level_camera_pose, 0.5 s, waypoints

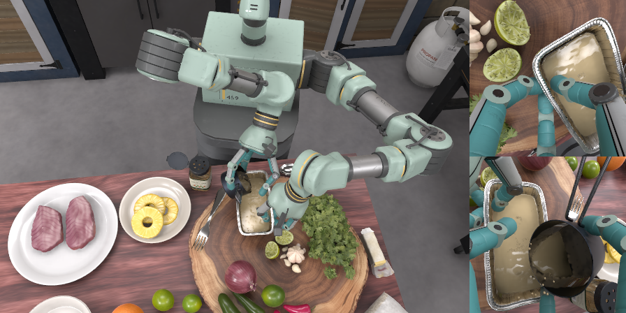R 46 866 435, -27 67 -69, -91 6 41, 76, tips 0 -45 146, 41 23 146, -41 23 147. L 113 918 367, -26 97 -3, -96 -26 -11, 6, tips 0 12 146, 7 -6 146, -9 -8 145. Camera 1019, 2 86 51, 100 -2 0
R511717359473567431409506541076t500500500i500500500m500500500 L528730342474597497404474489006t500500500i500500500m500500500

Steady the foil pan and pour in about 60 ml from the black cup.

R509715360476576439426527562061i457493486m544494485 L528730342474597497404474489000t500495498i498504498m502504499
